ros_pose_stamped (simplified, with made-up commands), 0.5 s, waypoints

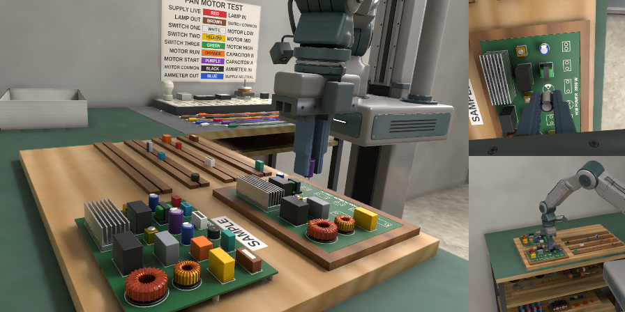R 477 413 80, 0 0 -100, -99 -13 0, 14. Camera 784 785 216, -45 -86 -26, -89 45 6
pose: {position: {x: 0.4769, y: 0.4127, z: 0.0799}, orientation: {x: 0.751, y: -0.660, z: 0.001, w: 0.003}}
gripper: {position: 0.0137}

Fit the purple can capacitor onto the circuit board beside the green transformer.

pose: {position: {x: 0.4751, y: 0.4181, z: 0.0539}, orientation: {x: 0.751, y: -0.660, z: 0.001, w: 0.003}}
gripper: {position: 0.0004}
